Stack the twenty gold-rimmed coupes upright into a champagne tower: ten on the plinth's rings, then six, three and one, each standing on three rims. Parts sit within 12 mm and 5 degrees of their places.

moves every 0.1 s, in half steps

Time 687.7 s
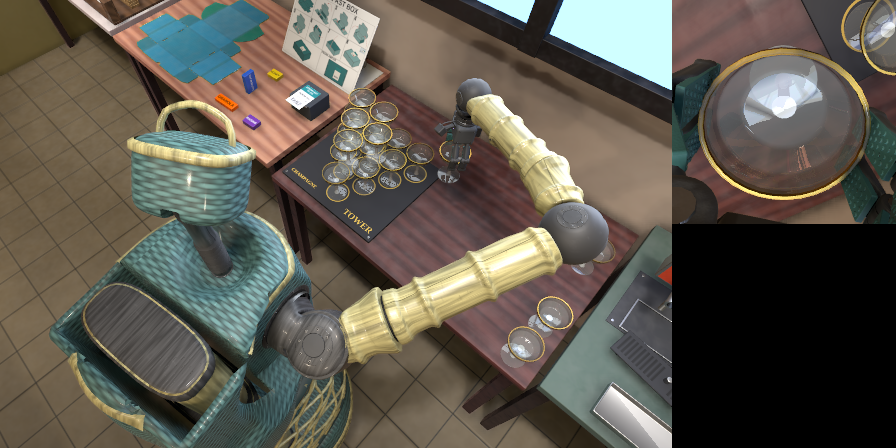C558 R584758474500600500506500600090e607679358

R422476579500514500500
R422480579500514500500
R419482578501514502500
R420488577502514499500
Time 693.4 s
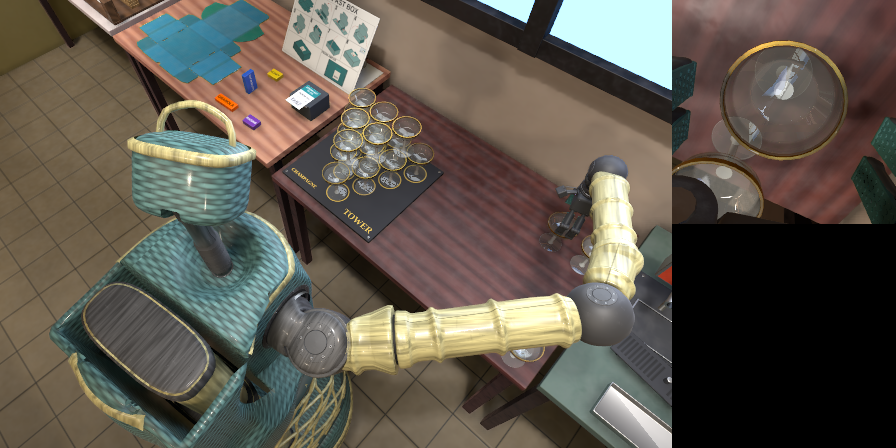C558 R670786429499600500549500587112e619700324

R498498501
hold
hold
hold
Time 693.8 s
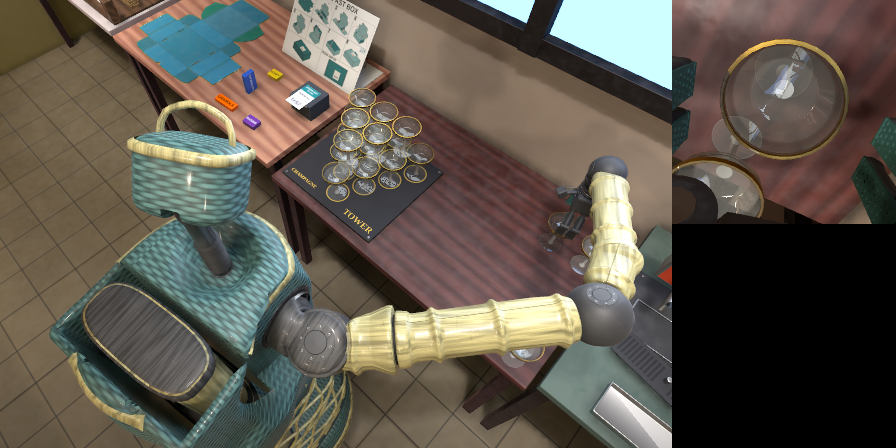C558 R670786429500600500549500587112e619700324

R497512500
R497526500
R499540498
R500542500
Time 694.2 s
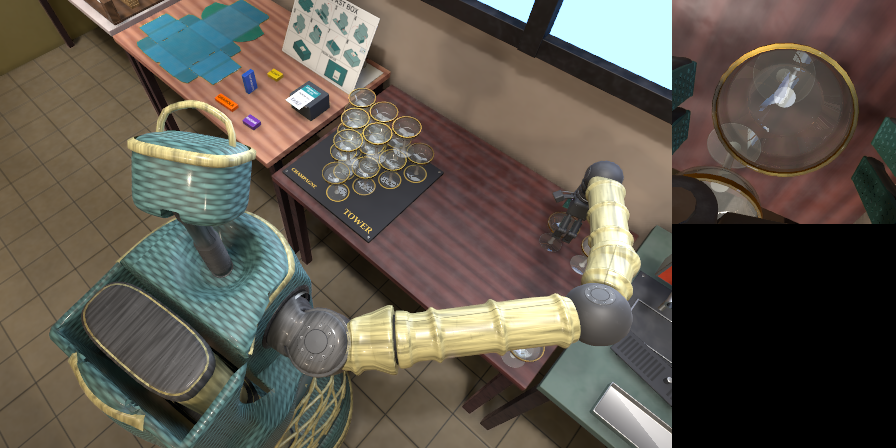C558 R670791429500600500549500587112e619701325

R497534500
R498520501
hold
hold
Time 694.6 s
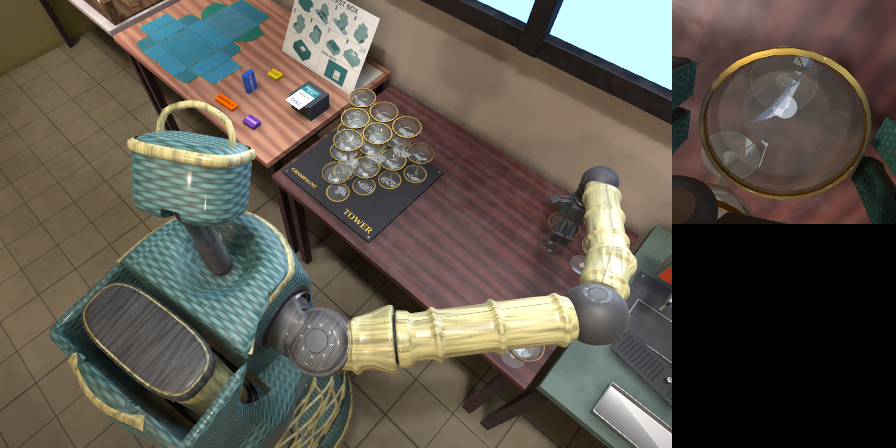C558 R670796429500600500549500587112e619703326

R497500500500500500460
R497500500500500500460
R500498500500500500460
R500498500500500500460
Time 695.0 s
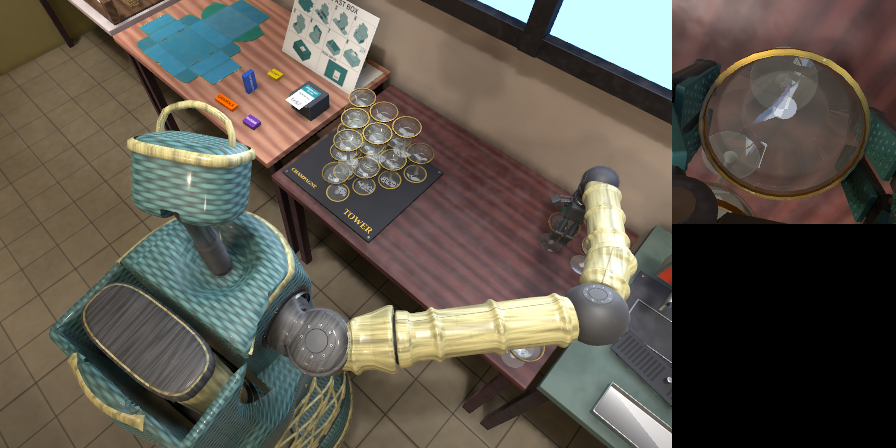C558 R670796429500600500549500587090e619703325

R498502501500500500490
R498498501500500500490
R497496500500500500490
R497486500e501502494
R498468501
